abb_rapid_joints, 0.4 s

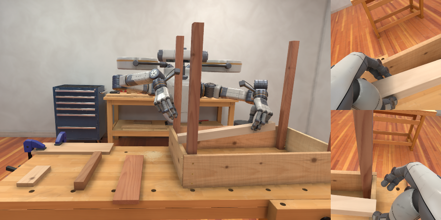R joints 105 48 -89 104 71 -63 87, 541 -92 259, 16 47 -87, 96 -26 3, 48, tips 15 15 124, 23 78 125, 7 78 125, -10 40 64, -21 39 57. L joints 77 62 -58 88 81 -68 32, 547 262 211, 5 -33 -94, -100 -4 -3, 30, tips 15 -24 124, 24 -69 125, 6 -69 125, -10 -43 56, -22 -41 51. Torso joints 580. Camera 1483 -189 468, -98 6 -20, 5 100 3
T_ROB_R: MoveAbsJ [104.7,48.0,-88.6,103.5,70.7,-63.3,86.7], vmax, fine, tool0;
T_ROB_R: g_MoveTo 48.4;
T_ROB_R: Set_thumb [15.1,14.8,124.1];
T_ROB_R: Set_index [23.5,78.2,125.4];
T_ROB_R: Set_middle [6.5,78.2,125.1];
T_ROB_R: Set_ring [-9.8,40.4,63.6];
T_ROB_R: Set_little [-21.2,38.9,57.4];
T_ROB_L: MoveAbsJ [77.0,61.7,-57.7,88.3,80.6,-67.7,32.0], vmax, fine, tool0;
T_ROB_L: g_MoveTo 30.2;
T_ROB_L: Set_thumb [14.9,-24.1,124.0];
T_ROB_L: Set_index [23.9,-69.3,125.2];
T_ROB_L: Set_middle [6.0,-69.3,125.0];
T_ROB_L: Set_ring [-10.2,-43.1,55.9];
T_ROB_L: Set_little [-21.6,-41.4,51.1];
Set_torso [579.8];

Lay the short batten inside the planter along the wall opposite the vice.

T_ROB_R: MoveAbsJ [97.4,65.2,-87.1,113.6,59.5,-55.9,100.6], vmax, fine, tool0;
T_ROB_R: g_MoveTo 48.5;
T_ROB_R: Set_thumb [15.2,14.7,124.1];
T_ROB_R: Set_index [23.5,77.8,125.4];
T_ROB_R: Set_middle [6.5,78.0,125.1];
T_ROB_R: Set_ring [-9.8,40.4,65.7];
T_ROB_R: Set_little [-21.3,38.9,59.0];
T_ROB_L: MoveAbsJ [70.2,63.4,-54.9,71.8,90.3,-63.3,13.0], vmax, fine, tool0;
T_ROB_L: g_MoveTo 15.4;
T_ROB_L: Set_thumb [18.6,-52.9,114.7];
T_ROB_L: Set_index [22.1,-54.9,121.3];
T_ROB_L: Set_middle [5.4,-55.7,120.0];
T_ROB_L: Set_ring [-10.1,-42.8,55.7];
T_ROB_L: Set_little [-21.0,-40.9,51.4];
